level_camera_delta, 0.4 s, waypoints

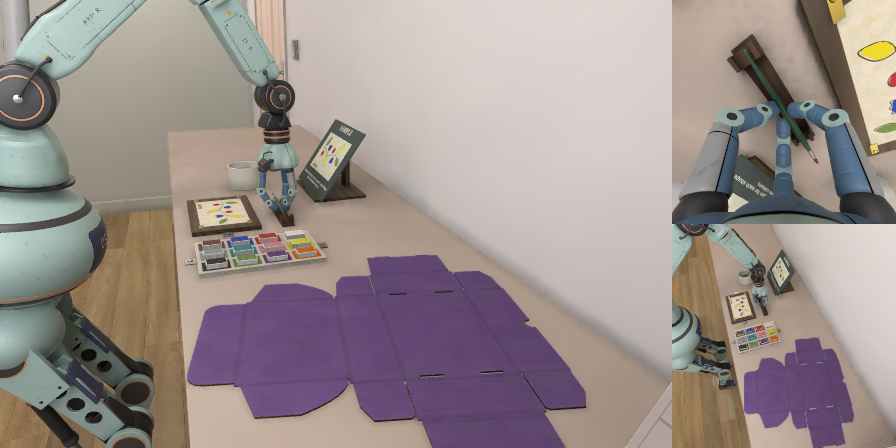R -131 393 1177, 2 100 -4, -72 4 69, 12, tips 0 -14 146, 12 7 146, -13 7 147. Base. Camera 418, 0 35 94, 100 0 0

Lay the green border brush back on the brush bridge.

R500500500500500500524t500488500i510506500m490507500 B500500500
